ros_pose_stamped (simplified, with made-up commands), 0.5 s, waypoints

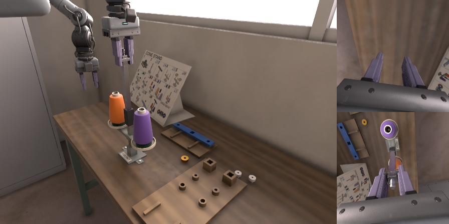R 285 14 362, 0 0 -100, -100 -3 0, 25. L 282 382 171, 0 0 -100, 99 -13 0, 42. Base. Camera -9 -592 528, 54 70 -46, 80 -61 1
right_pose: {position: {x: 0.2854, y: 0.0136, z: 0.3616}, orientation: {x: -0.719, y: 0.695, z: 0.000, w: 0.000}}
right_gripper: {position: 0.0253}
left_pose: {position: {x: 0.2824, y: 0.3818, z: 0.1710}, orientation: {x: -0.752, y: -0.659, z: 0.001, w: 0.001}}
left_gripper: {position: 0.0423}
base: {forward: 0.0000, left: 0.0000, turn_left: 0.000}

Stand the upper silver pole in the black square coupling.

right_pose: {position: {x: 0.2856, y: 0.0135, z: 0.3551}, orientation: {x: -0.722, y: 0.692, z: 0.000, w: 0.000}}
right_gripper: {position: 0.0000}
left_pose: {position: {x: 0.2826, y: 0.3821, z: 0.1712}, orientation: {x: -0.751, y: -0.660, z: 0.001, w: 0.001}}
left_gripper: {position: 0.0431}
